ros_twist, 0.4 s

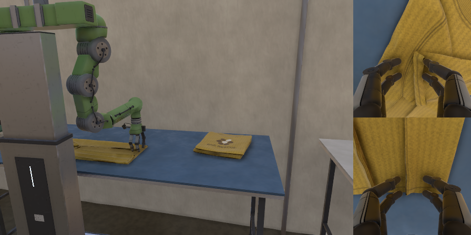R 309 -288 25, 0 0 -100, 100 -6 0, 45, tips 18 -31 146, 18 30 147, -18 31 147, -18 -31 146. L 233 202 31, 0 0 -100, 88 47 0, 45, tips 18 31 146, 18 -31 146, -18 -31 147, -18 31 147. Base. Camera -994 -793 548, 95 20 -24, 20 -98 -2

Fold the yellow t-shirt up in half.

right_twist: {linear: {x: -0.071, y: 0.004, z: 0.000}, angular: {x: 0.00, y: 0.00, z: 0.00}}
right_gripper: {position: 0.045}
right_thumb: {thumb_x: 0.000, thumb_y: 0.000, thumb_z: 0.000}
right_index: {index_x: 0.000, index_y: 0.000, index_z: 0.000}
right_middle: {middle_x: 0.000, middle_y: 0.000, middle_z: 0.000}
right_ring: {ring_x: 0.000, ring_y: 0.000, ring_z: 0.000}
left_twist: {linear: {x: -0.063, y: -0.032, z: 0.000}, angular: {x: 0.00, y: 0.00, z: 0.00}}
left_gripper: {position: 0.045}
left_thumb: {thumb_x: 0.000, thumb_y: 0.000, thumb_z: 0.000}
left_index: {index_x: 0.000, index_y: 0.000, index_z: 0.000}
left_middle: {middle_x: 0.000, middle_y: 0.000, middle_z: 0.000}
left_ring: {ring_x: 0.000, ring_y: 0.000, ring_z: 0.000}
cmd_vel: {linear: {x: 0.000, y: 0.000}, angular: {z: 0.000}}
